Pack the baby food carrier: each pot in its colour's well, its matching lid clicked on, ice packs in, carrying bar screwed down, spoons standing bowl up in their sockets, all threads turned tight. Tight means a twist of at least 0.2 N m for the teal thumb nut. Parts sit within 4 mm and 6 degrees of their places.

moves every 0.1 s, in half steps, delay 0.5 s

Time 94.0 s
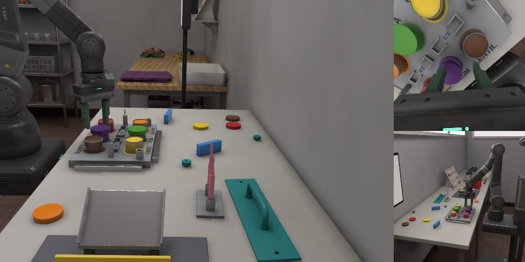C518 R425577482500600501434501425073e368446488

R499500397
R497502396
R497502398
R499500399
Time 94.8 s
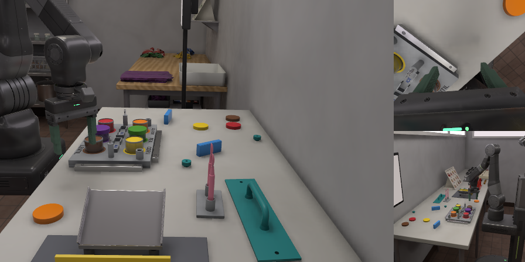C518 R424578438500600501434501425082e382449477

R498534417
R498548443
R498554469
R500544488
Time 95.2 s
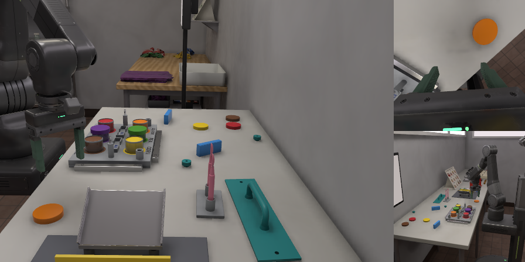C518 R424578415500600501434501425082e389452465

R500528498
R500512502
hold
hold
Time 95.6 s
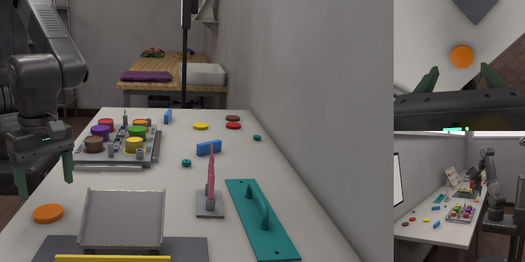C518 R424586399500600501434501425082e396458451

hold
hold
R497498504
hold
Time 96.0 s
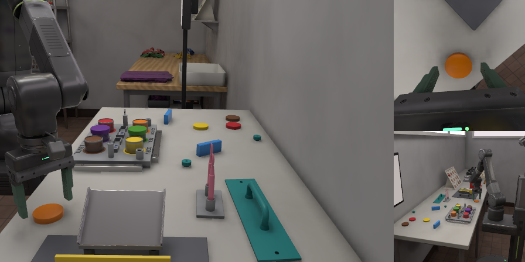C518 R424592398500600500434500425082e399460449

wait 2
R499512504
R499526506
R499526504
R499520504
hold
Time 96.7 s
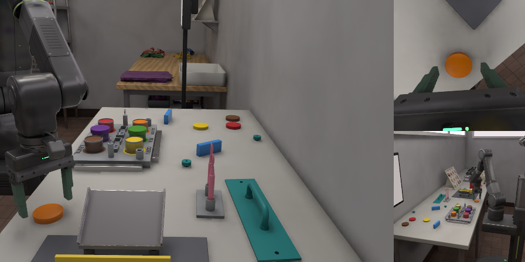C518 R424591399500600500434500425082e398460449

R500502502
R500500502500500500473
hold
R498498502
